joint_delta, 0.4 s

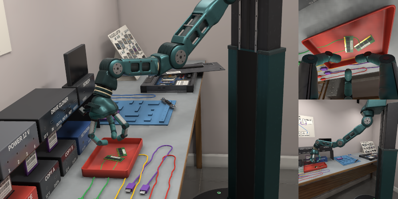R joints -3 47 52 6 -65 -168, 659 80 71, -11 23 -97, -99 7 13, 39, tips 0 -28 137, 24 14 137, -23 14 136. Torso joints 672. Base. Camera 1215 1138 602, -53 -79 -31, -82 57 -6

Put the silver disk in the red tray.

R500501498500501500500t500500500i500500500m500500500 T543 B500500500
